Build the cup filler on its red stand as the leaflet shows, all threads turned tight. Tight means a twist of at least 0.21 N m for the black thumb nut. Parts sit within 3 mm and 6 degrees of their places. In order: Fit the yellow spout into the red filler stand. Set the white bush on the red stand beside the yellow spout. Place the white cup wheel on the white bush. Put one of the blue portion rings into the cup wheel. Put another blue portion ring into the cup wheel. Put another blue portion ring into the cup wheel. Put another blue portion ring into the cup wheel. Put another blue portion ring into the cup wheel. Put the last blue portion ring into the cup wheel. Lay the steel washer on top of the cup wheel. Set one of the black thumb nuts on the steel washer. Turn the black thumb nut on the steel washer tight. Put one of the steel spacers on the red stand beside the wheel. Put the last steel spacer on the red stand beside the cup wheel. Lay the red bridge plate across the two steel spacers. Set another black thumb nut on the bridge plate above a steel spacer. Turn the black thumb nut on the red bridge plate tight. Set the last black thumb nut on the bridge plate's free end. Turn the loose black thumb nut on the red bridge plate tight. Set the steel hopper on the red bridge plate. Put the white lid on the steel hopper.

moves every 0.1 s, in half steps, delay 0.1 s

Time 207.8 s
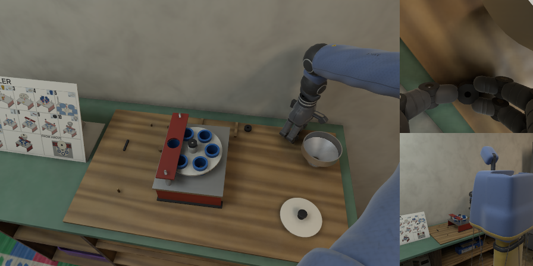C552 R584722417501600501426501433017t500478658i515518659m485518659e609583325

R499478496t500503499i500497499
R495474497500498500500
R482470491500488500500m500498499
R465466482500474500500t500503499
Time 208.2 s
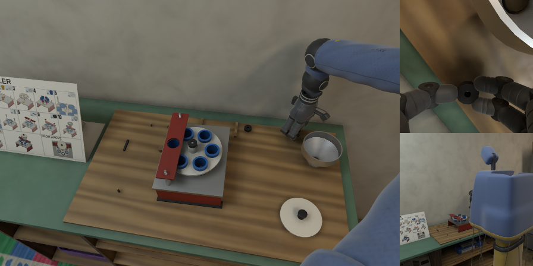C552 R583717416500600501427501432018t500478658i515519660m485518659e610580323

R446464471498458501500i500497499
R431462464498446501500e498464501
R417462458500440500500e496460501
R411462453500438500500m500497499
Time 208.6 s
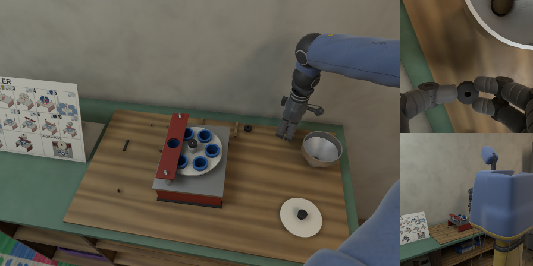C552 R571709410500600501454501411018t500478658i515519660m485518659e611574322

R410464451498438501500t500504498i500496498
R411464453498440501500
R407464453498440501500t500505498i500495498m500495499e485468513
R409466452498440501500e482468516
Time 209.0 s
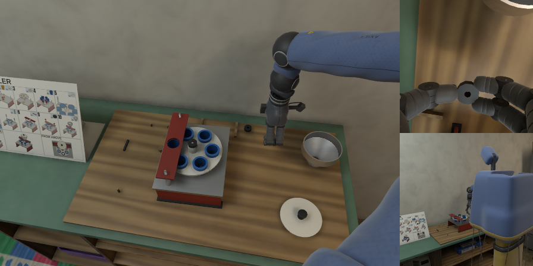C552 R552702400501600501498501400018t500478658i515519660m485518659e610567322

R409464454498440501500e480468517
R411466453498440501500e475470521
R411464453498440501500e475468521
R409464452498440501500t500504499i500496499m500497498e470470525
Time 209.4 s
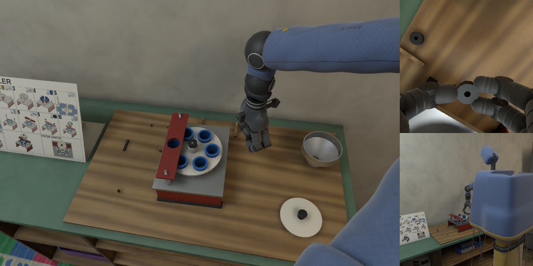C552 R532694391501600501543501410018t500478658i515518660m485518660e605559326

R409464452498440501500e468470525
R411466453498440501500e466468526
R409466454499440503500i500497499e461468528
R409464452498440501500t500503499m500498499
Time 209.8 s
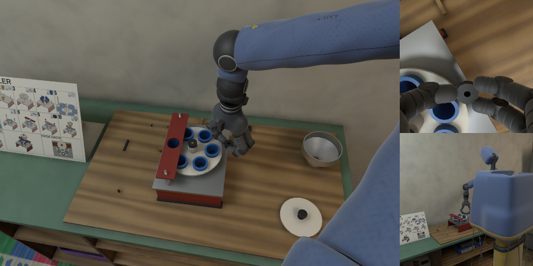C552 R513686381501600501579500438018t500478659i515518660m485518659e598552332

R409464452500440500500
R412466455500440500500
R409466454498440501500e444466533
R409468452498440501500e438466535
